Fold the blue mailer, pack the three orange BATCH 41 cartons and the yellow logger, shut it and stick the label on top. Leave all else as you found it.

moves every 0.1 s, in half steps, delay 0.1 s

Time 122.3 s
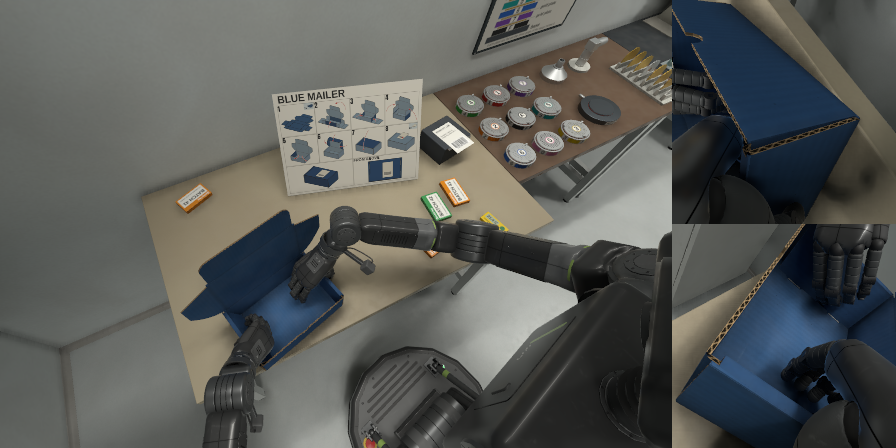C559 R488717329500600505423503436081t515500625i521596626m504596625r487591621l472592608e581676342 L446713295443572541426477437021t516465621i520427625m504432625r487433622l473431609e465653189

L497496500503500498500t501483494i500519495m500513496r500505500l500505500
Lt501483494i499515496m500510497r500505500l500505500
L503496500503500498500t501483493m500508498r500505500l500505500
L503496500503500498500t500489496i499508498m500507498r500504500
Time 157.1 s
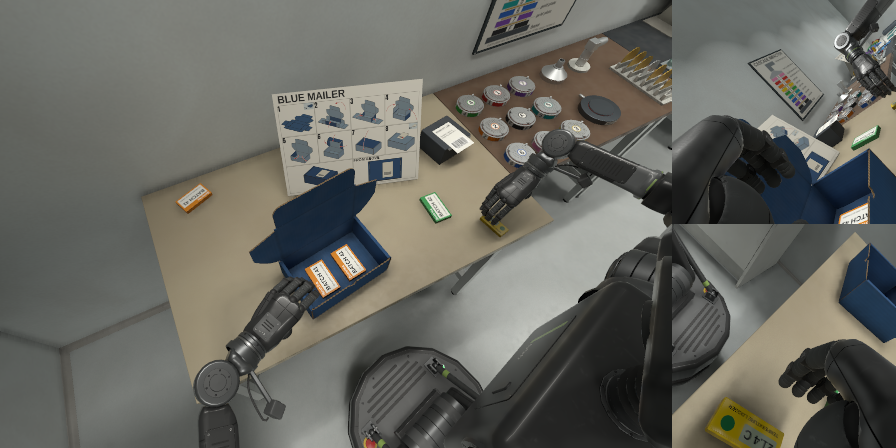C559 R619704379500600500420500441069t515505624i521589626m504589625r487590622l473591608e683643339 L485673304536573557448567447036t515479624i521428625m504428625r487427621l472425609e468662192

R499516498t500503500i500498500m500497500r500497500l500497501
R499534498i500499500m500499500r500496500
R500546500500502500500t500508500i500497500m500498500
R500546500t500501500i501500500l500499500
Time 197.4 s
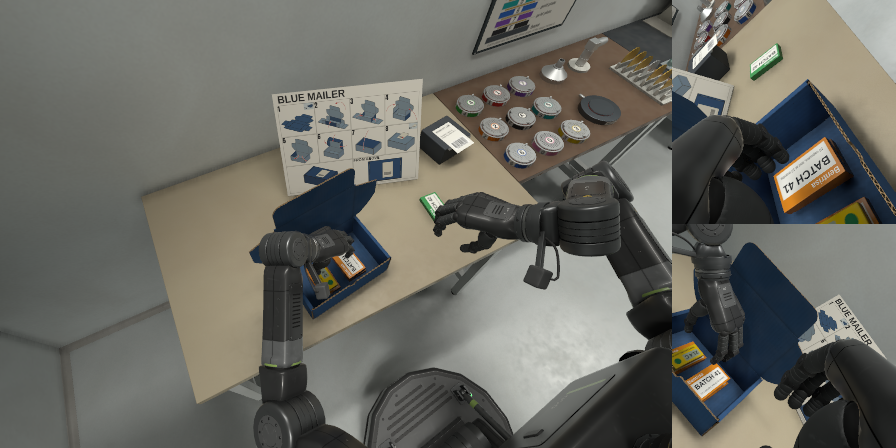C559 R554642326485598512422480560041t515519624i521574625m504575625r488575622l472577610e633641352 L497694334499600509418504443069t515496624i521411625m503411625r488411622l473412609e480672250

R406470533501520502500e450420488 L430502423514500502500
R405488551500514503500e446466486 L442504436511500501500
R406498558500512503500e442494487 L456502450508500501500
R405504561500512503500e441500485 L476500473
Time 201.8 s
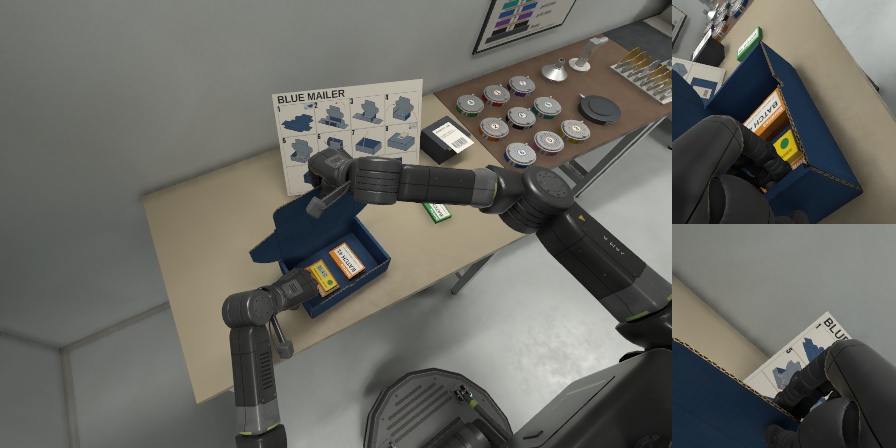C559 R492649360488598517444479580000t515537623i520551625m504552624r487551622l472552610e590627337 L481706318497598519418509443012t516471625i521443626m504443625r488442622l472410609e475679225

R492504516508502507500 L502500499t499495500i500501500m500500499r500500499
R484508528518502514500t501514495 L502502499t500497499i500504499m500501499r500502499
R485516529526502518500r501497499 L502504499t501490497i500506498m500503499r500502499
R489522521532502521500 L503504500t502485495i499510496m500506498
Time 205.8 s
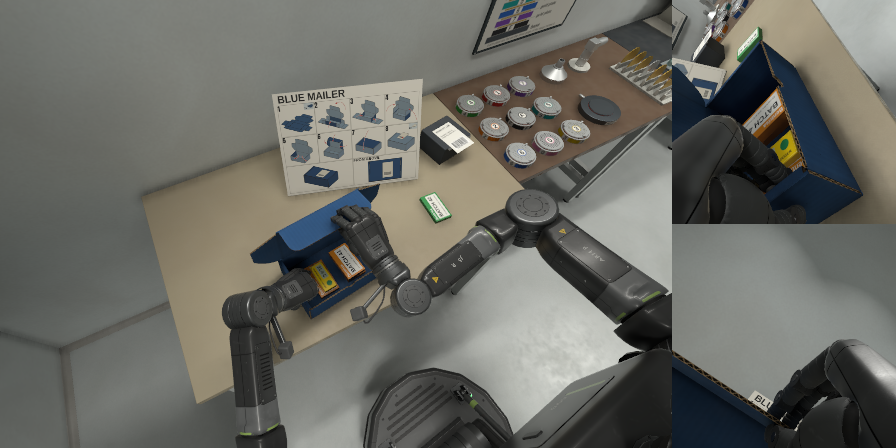C559 R502661346449546573473411537000t515537624i520552625m504552624r488551622l473552609e601652342 L481706318497598519418509444005t515467625i521447626m504446626r488445622l472410609e475680225

R507500499t500499500i500502500m500502500r500502500l500502500 L502492499t500502500i499498500m500498500r500498500l500498499
R508500497t499499500i500502500m500503500r500503500l500503500 L502492499t500502500i500495501r500497500l500497499
R510498490t499498500i500503500m500503500r500503500l500503500 L502486499t500502500i500496500m500497500r500497500
R521492471498498501500t499492500i500513500m500511500r500511500l498512500 L502464499t500507500i500487499m500490500r500491500l501495498
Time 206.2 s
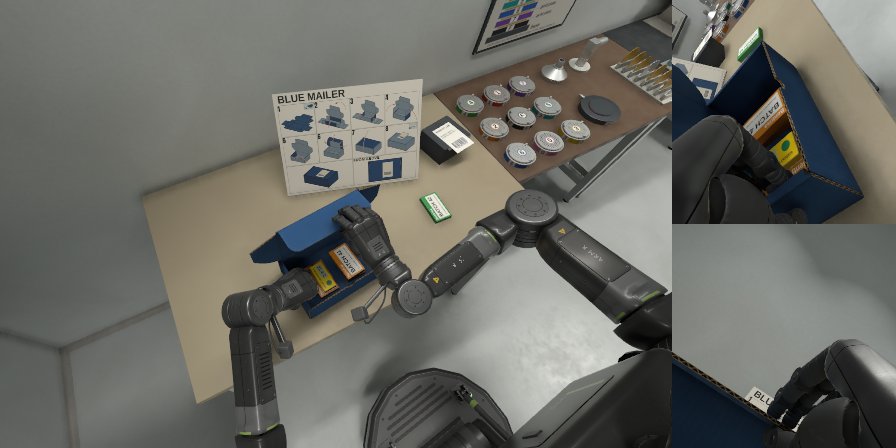C559 R503661346450547573473412539005t515535624i521555626m504555625r488554622l473554609e601652342 L481705318497598519418509443010t515470625i521446627m504444626r488442622l472409609e475679225

R538486461494498502500t500486500i500517499m500515500r500514500l499517501 L497440500500496497500t500512500i500482499m500485500r500486500l500492496
R559486482479494506500t500484500i500518499m500516500r500517500l500519501e546502520 L487430500498482484500t500514499i500481498m500488499r500489500l500490495
R575490515463488511500t500490500i500510500r500512500l500513500e587502534 L473436498495468468500t500508500i500488499m500490500r500490500l500493497
R579494543451484515500r500508500e619506536 L463452498495460461500t500502500m500494500l500494497
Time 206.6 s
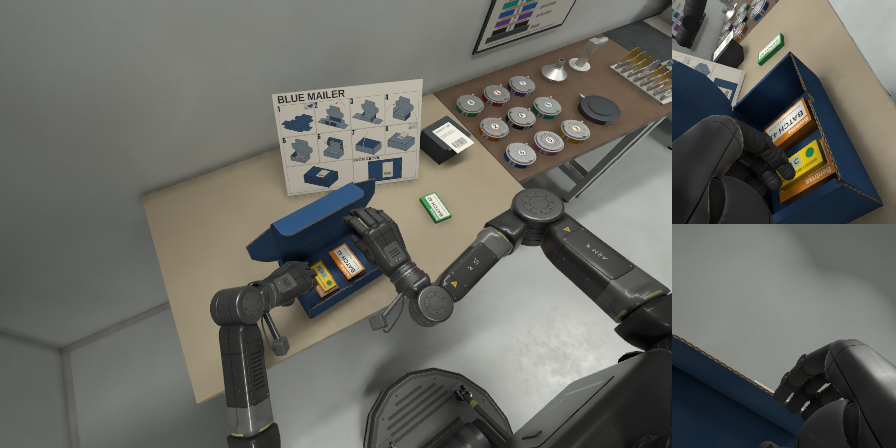C559 R511660341447552567474415546038t515521624i521574625m504572625r487571622l473573610e605653344 L479694317503598518424514437039t515483624i521427626m504429625r488429622l472402605e473676226

R576498555447484516500m500502501e629504529 L460464498494458459500t500498500l500497499
R570500557447484516500i500499500l500501500e632498519 L462472497495458461500l501500500
R568500558448484515500e636492508 L461474495495458461500l500502501
R567502560449484517500e633488498 L461474495495456461500l500503501
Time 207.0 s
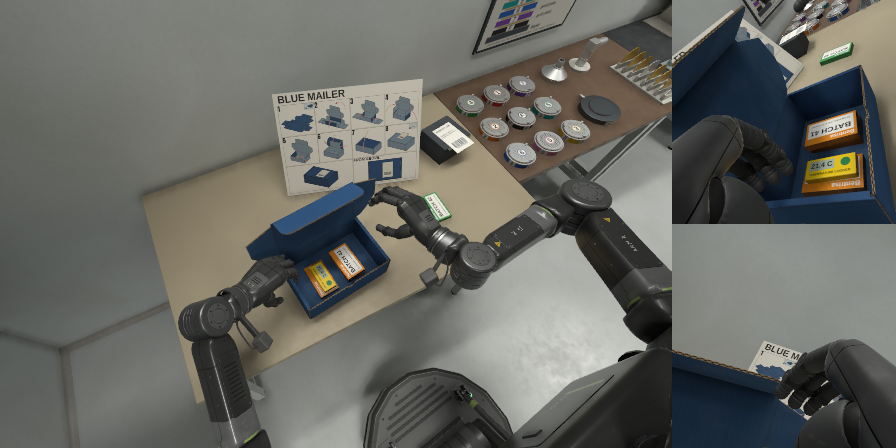C559 R525660351434565537476435572043t515518624i521575625m504575626r487576622l472578609e631653350 L471687317526595519453530417042t515482624i521424625m504424626r488424622l472398604e472676224

R562504563449484517500 L462474494494458459500l500503502
R548512569448484515500 L464478493494458459500l500503502
R535516574447484516500 L461474495495458461500l500504502
R521524575447484516500 L462476497495458461500
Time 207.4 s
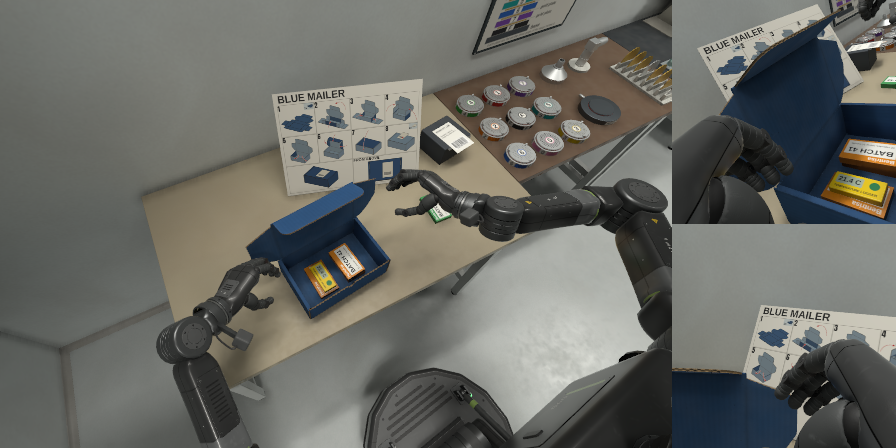C559 R536662363424565504472462588042t515518624i521575625m504575626r487576622l472578609e656651348 L464682316546585526490534407042t515482624i521424625m504424626r488424622l472402606e472676219

R512526577449484517500 L463476498493458462500l500503501
R503520566460486514500e505468504 L473482501495466468500l500501501
R498516547472490509500e491464507 L482488504497476477500l500501500
R495514536476494506500e480462510 L486490505498480481500l500501500
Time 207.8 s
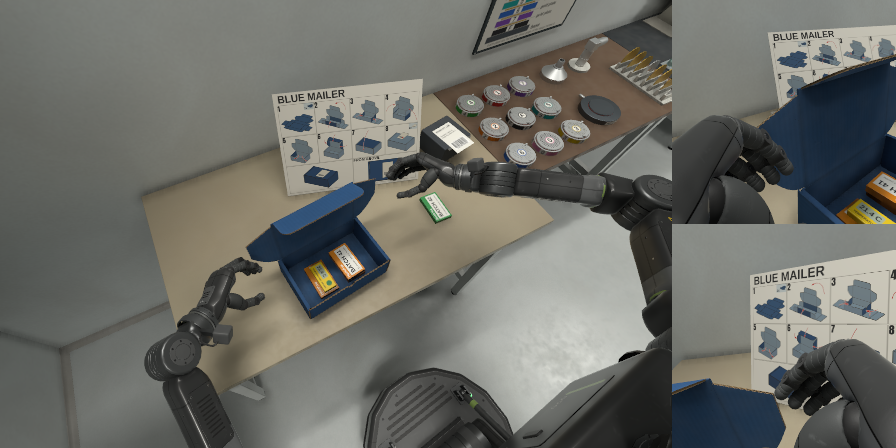C559 R537667377419554476465489593042t515518624i521575625m504575626r487576622l472578609e662647347 L457677317558573537522530407042t515482624i521424625m504424626r488424622l473408608e472677215

R494516535478494507500e477470510 L486490505496480482500l500503501
R481516535484496505500 L484490512497474477500l500503501
R465518530492498503500 L480488523495466468500l499503500
R467516516 L476488531495460461500l500504500
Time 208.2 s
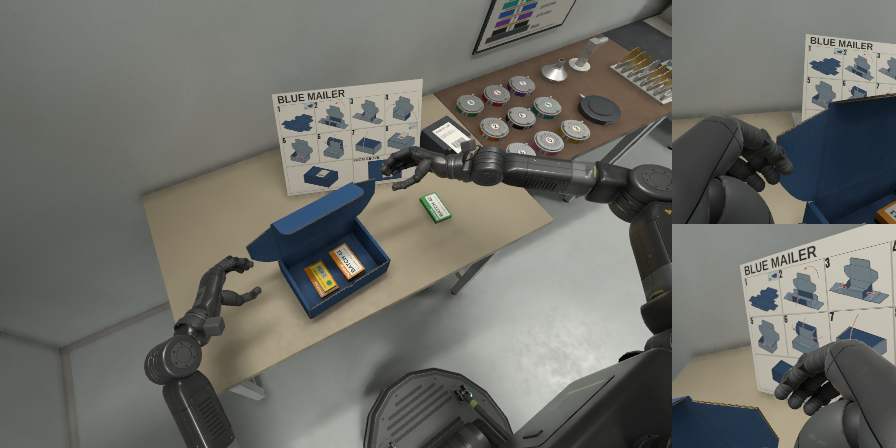C559 R534671384419547466462499592042t515518624i521575625m504575626r487576622l472578609e657641349 L454675320561564546542522412042t515482624i521424625m504424626r488424622l473412609e472677214

L475488537495458461500l499502500
L481488535496462465500l500504500
L489490529496470472500l500505500
L494494518496480482500l500505500
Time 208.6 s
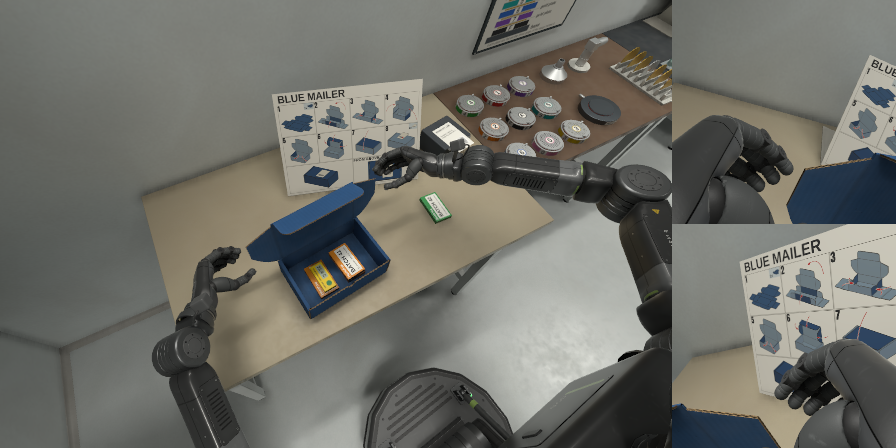C559 R531672386418547466461500592042t515518624i521575625m504575626r487576622l472578609e652642350 L449673327562550561568504427042t515482624i521424625m504424626r488424622l472417609e472678215

R502498499 L498496507499492493500l500504500
hold
hold
hold
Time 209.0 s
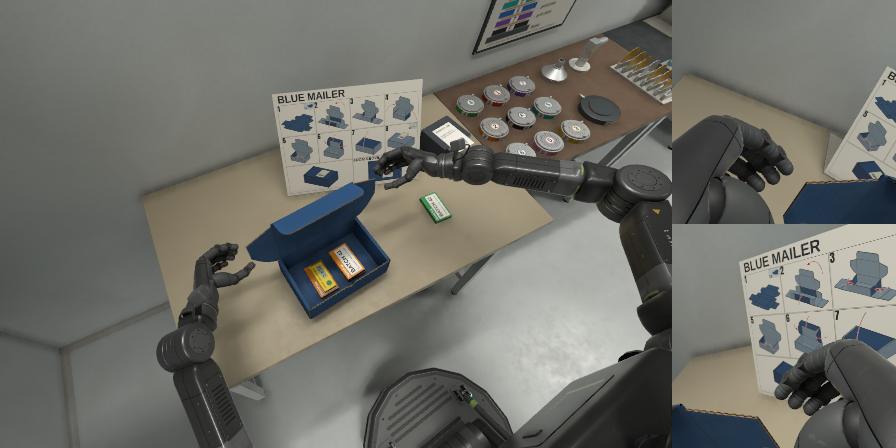C559 R531672386418547466461500592042t515518624i521575625m504575626r487576622l472578609e652642350 L448673329561547564572500431042t515482624i521424625m504424626r488424622l472422609e472678216

hold
R491504492500502500500m500498499r500498500l500499500 L509504508t500499500i500501500m500502500r500502499l500501500
R480510488t500504500i500496500m500494499r500494500l500495500 L515510519500502500500t500495500i500505500m500505500r500506499l500505500
R476512486500502500500 L517512522m500505500l500505500
R481512489t500504500i500496500m500496500r500494500l500495500 L515510519500502500500t500496500i500505500m500505500r500505500l500505500
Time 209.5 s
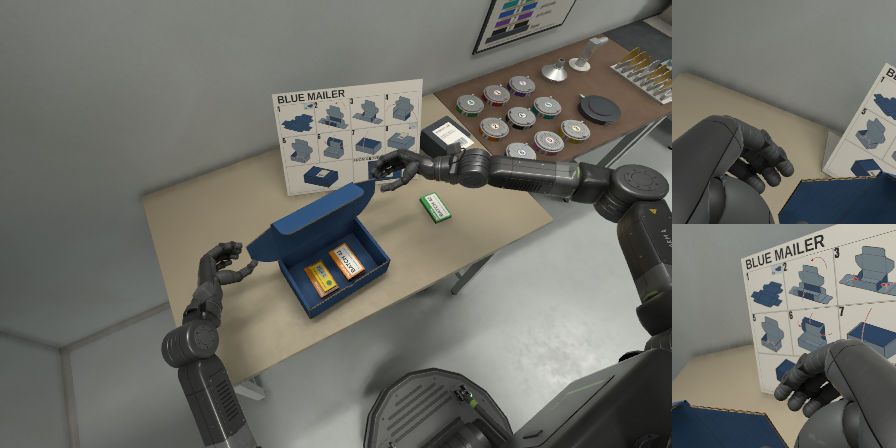C559 R529673385418547467462500592040t515519624i521574625m504573625r487574622l472576609e651642351 L450674331561547564572500431039t515480624i521426625m504427626r488427621l472423609e473679218

R486508488500502500500t500503500i500496500m500496500r500494500l500495500 L512508516t500496500i500505500m500506500r500504500l500505500
R487506490500504500500t500503500i500496500m500496500r500494500l500495500e487512500 L513506513500502500500t500496500i500505500m500506500r500504500l500505500
R488504491t500503500i500496500m500496500r500494500l500495500e490510500 L511504511t500496500i500505500m500506500r500504500l501505500
R491504492t500503500i500496500m500496500r500494500l500495500 L509504508t500496500i500505500m500506500r500504500l501505500
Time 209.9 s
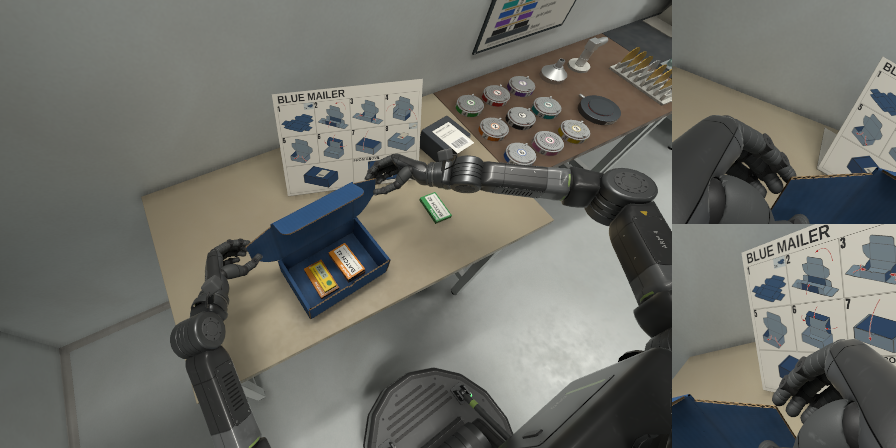C559 R525676383418547468464500593029t515524624i521568625m504566625r487565622l472569609e648645351 L452676335562547563571500430025t515474624i521434625m504435626r488433621l472431609e474680221

R495506494t500504500i500496500m500496500r500494499l500495500 L506504505t500495500i500505500m500506500r500504500l500505500
R496500495i500496500m500496500r500494499l500494500 L505500504t500495500i500505500m500506500r500504500l500505500
R496500495t500504500i500496500m500496500r500494500l500494500 L505500504t500495500i500505500m500506500r500504500l500505500
Rt500504500i500496500m500496500l500494500 L504500502500502500500t500495500i500505500m500506500r500504500l500505500
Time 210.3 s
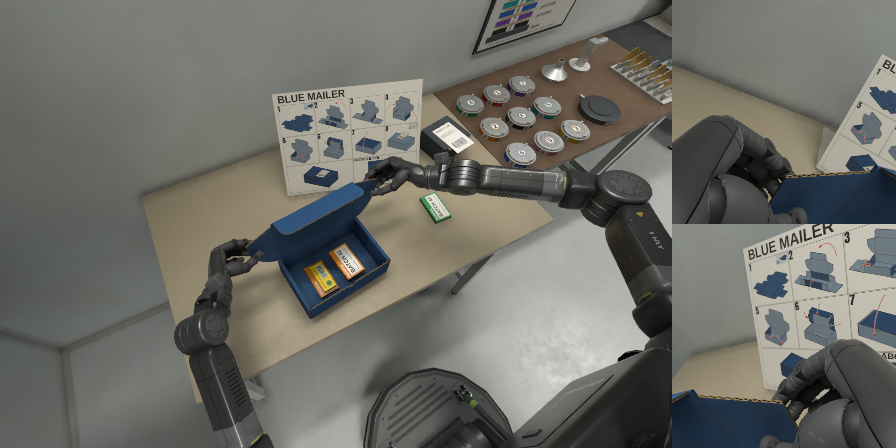C559 R523677382418547469464500593020t515528624i521563625m504561625r487557621l472562609e647647351 L453677337562547563571500430013t515469624i521440625m504442626r488439621l472437609e474680222

Rt500504500i500496500m500496500r500495500l500494500 L503498500t500495500i500505500m500506500r500504500l500505500
R502498499t500504500i500495500m500496500r500496500l500494500 L503496500t500495500i500506500r500504500l500505500
Rt500504500i501495500m500496500 Lt500495500i500506500m500503499r500504500l500505500
R501500494500502500500t500504500i500495500m500495500 L504498499500498500500t500497499i500502499r500506500l500506500
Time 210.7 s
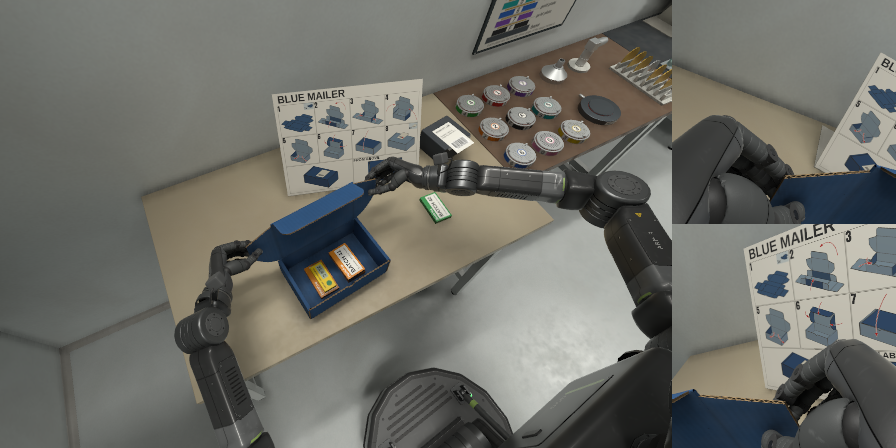C559 R523677382418547469464500593010t515533624i521558625m504556625r487552622l472554609e646648351 L454678337563547562570500429002t515464625i521446626m504448626r488444621l472444609e475680223

R503500485500512500500t500504500i500495500m500495500 L508498491498486501500t501491497i500503498m500504498r500509500l500506500
R507500477500524500500t500504500i500495500e508578481 L516498485498474501500t501485494i500506496m500506497
R510496474500534500500t500502500i500499500m501500500r500499499l500497500 L522496480500466500500t501483493i500507497r500503499
R509494473500538500500t500508497i500497498m501499499r500497499 L525496480500464500500t501483493i499507497m501507497r501505498
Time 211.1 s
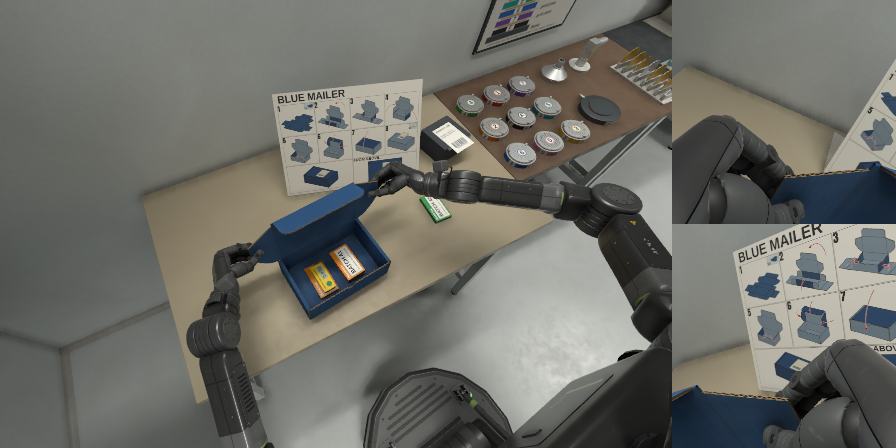C559 R523678379416548475472500596002t516536624i521553626m504552625r487552622l472553609e648656349 L455677336556548567577500436000t515462624i521448625m504449626r487449623l472450609e475681218

R505494471498540501500t501514495i499494497m501497498 L526496485500464500500e517524476
R501492472500538503500t502515494i499493496m500496497r501496498 L527494489502464499500t502484494r501505498e525532493
R494492469501538502500i499491496m500494497r501495498l500499500 L531494491502462499500i500508497
R490494465500538500500 L536494495502462499500
